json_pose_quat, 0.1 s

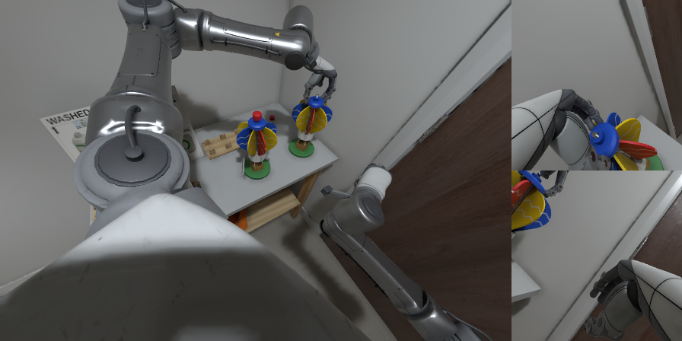R 581 0 882, 57 0 -83, 83 0 57, 34, tips 14 26 134, 26 76 136, 7 76 136, -11 43 71. L 672 283 1016, 2 -1 -100, -88 48 -2, 50, tips 13 -14 134, 27 -81 136, 7 -80 135, -11 -47 60. Base. Head 43 54. Camera 108 52 1361, 43 40 -81, 69 -73 0
{"right": {"position": [0.581, 0.000, 0.882], "rotation": [0.209, 0.675, 0.676, 0.209], "gripper": 0.034, "thumb": [0.014, 0.026, 0.134], "index": [0.026, 0.076, 0.136], "middle": [0.007, 0.076, 0.136], "ring": [-0.011, 0.043, 0.071]}, "left": {"position": [0.672, 0.283, 1.016], "rotation": [0.007, -0.511, 0.859, -0.007], "gripper": 0.050, "thumb": [0.013, -0.014, 0.134], "index": [0.027, -0.081, 0.136], "middle": [0.007, -0.080, 0.135], "ring": [-0.011, -0.047, 0.060]}, "base": [0.000, 0.000, 0.000], "head": [0.757, 0.939]}

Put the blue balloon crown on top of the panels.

{"right": {"thumb": [0.015, 0.026, 0.134]}, "left": {"position": [0.672, 0.284, 1.016], "gripper": 0.035, "thumb": [0.012, -0.019, 0.133], "index": [0.026, -0.078, 0.136], "middle": [0.007, -0.077, 0.135], "ring": [-0.011, -0.046, 0.060]}}
